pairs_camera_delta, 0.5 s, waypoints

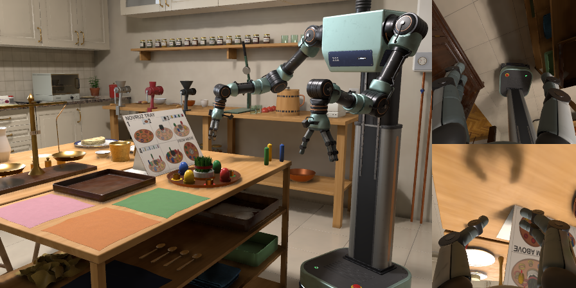R -13 -41 2144, -19 96 20, -14 17 -98, 54, tips 0 -36 145, 12 35 147, -12 35 147. L 368 35 1509, 0 98 18, -57 -14 81, 126, tips 0 75 145, 12 -74 147, -12 -74 147. Base. Camera 1226, 0 -98 -18

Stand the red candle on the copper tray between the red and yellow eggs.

R: position x=-41 y=-17 z=+101 rotation rx=+0.3 ry=+12.9 rz=+2.5 grip=-3 thumb thumb_x=+0 thumb_y=+1 thumb_z=+1 index index_x=+0 index_y=-2 index_z=+0 middle middle_x=+0 middle_y=-2 middle_z=+0 | L: position x=+0 y=+0 z=+0 | base forward=+0 left=+0 turn_left=+0.0
